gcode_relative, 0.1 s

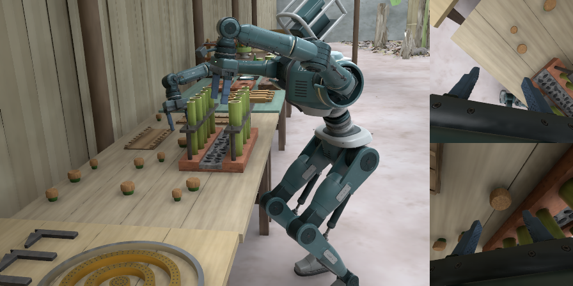R 570 -224 834, -8 36 -93, -98 -19 1, 74. L 585 379 1075, 18 -2 -98, 3 -100 2, 77. Base. Camera 1011 1658 1350, -29 -91 -30, -95 32 -5

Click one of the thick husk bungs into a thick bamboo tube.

T1 G91 G1 X-0.8 Y-0.1 Z-9.0 A-0.4 B-0.1 C0.2 S73.9
